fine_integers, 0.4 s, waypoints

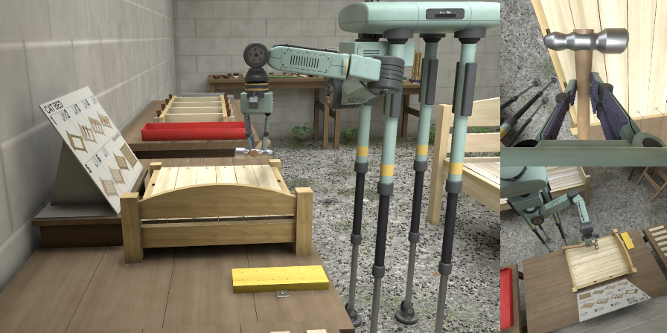R 563 364 194, -1 4 -100, 98 -21 -2, 23. Base. Camera 681 1660 489, -7 -96 -26, -100 8 -1
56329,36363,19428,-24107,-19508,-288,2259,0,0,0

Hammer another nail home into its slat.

56558,33668,15482,-22896,-22793,124,0,3,4,0
